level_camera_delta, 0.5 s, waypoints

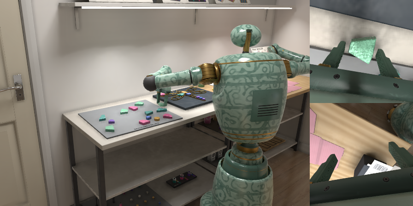R 827 485 1956, 0 100 0, -25 0 -97, 110. L 49 614 1798, -9 99 -14, 61 -6 -79, 66. Base. Camera 638, 0 32 95, 100 0 0

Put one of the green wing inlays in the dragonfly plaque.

R500500500 L500493500500500500482 B500500500
